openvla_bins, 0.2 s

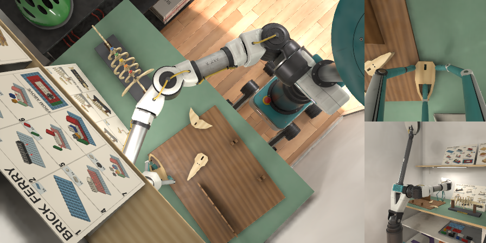R -90 216 1435, 16 1 99, -98 -9 16, 61, tips 0 -37 199, 32 19 199, -31 18 199. Base. Camera 1468, 0 -12 -99

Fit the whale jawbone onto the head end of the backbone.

128 128 128 128 128 128 67 128 128 128 129 128 128 128 129 128 128 128 128
